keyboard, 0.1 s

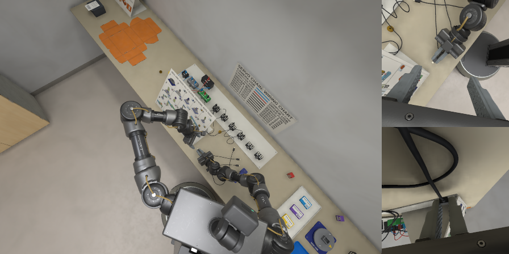R 154 1475 314, -44 57 69, -85 0 -53, 12. L 104 1188 313, 35 92 -17, -43 0 -90, 73. Base. Camera 2284, 6 94 32, 100 -6 0

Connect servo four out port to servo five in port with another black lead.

R> f4 x11
